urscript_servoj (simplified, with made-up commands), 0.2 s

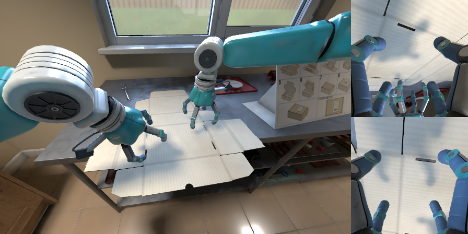R joints 61 32 -71 82 63 -79 -80, 492 -143 49, 9 -3 -100, -79 61 -9, 97, tips 0 -56 123, 56 0 123, 0 55 123, -56 0 123. L joints 37 28 -59 116 31 -80 -28, 384 43 76, 34 -32 -88, 31 93 -21, 85, tips 0 50 123, 49 0 123, 0 -49 123, -49 0 123. Torso joints 499. Base. Head -7 39. Camera 162 -11 324, 77 -10 -63, -13 -99 0
right: servoj([1.0583, 0.5538, -1.2451, 1.4331, 1.0942, -1.3776, -1.3985])
right: rq_move(58)
right: set_thumb([0.000, -0.056, 0.123])
right: set_index([0.056, 0.000, 0.123])
right: set_middle([0.000, 0.055, 0.123])
right: set_ring([-0.056, 0.000, 0.123])
left: servoj([0.6411, 0.4879, -1.0357, 2.0201, 0.5330, -1.3985, -0.4920])
left: rq_move(82)
left: set_thumb([0.000, 0.050, 0.123])
left: set_index([0.049, 0.000, 0.123])
left: set_middle([0.000, -0.049, 0.123])
left: set_ring([-0.049, 0.000, 0.123])
set_torso([0.499])
set_base([0.000, 0.000, 0.0000])
set_head([-0.1276, 0.6798])

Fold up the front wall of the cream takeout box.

right: servoj([1.0473, 0.5047, -1.2239, 1.3667, 1.1425, -1.3945, -1.3607])
right: rq_move(57)
left: servoj([0.4992, 0.4239, -1.0065, 2.0875, 0.4175, -1.3863, -0.2790])
left: rq_move(97)
left: set_thumb([0.000, 0.046, 0.123])
left: set_index([0.042, 0.000, 0.123])
left: set_middle([0.000, -0.042, 0.123])
left: set_ring([-0.042, 0.000, 0.123])
set_base([0.000, 0.000, -0.0007])
